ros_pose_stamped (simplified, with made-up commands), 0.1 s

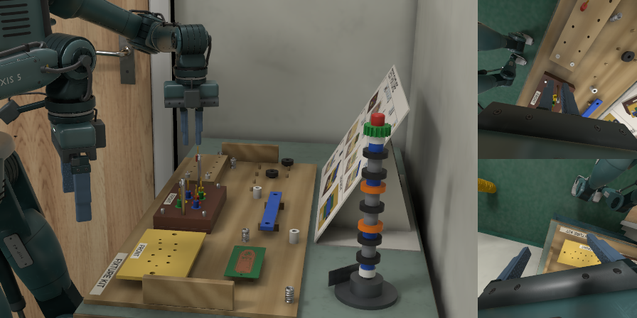R 301 -278 177, -1 0 -100, -50 87 1, 110. L 377 199 132, 0 0 -100, 97 25 0, 16. Base. Camera 668 -1205 557, -13 94 -31, 99 14 1
right_pose: {position: {x: 0.3014, y: -0.2775, z: 0.1773}, orientation: {x: 0.256, y: -0.967, z: -0.003, w: 0.004}}
right_gripper: {position: 0.1100}
left_pose: {position: {x: 0.3768, y: 0.1991, z: 0.1322}, orientation: {x: 0.612, y: 0.791, z: 0.000, w: 0.002}}
left_gripper: {position: 0.0156}
base: {forward: 0.0000, left: 0.0000, turn_left: 0.000}

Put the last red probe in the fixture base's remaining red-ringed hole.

right_pose: {position: {x: 0.3012, y: -0.2778, z: 0.1772}, orientation: {x: 0.256, y: -0.967, z: -0.002, w: 0.004}}
left_pose: {position: {x: 0.3716, y: 0.2498, z: 0.1322}, orientation: {x: 0.612, y: 0.791, z: 0.000, w: 0.001}}
base: {forward: -0.0001, left: 0.0002, turn_left: 0.000}
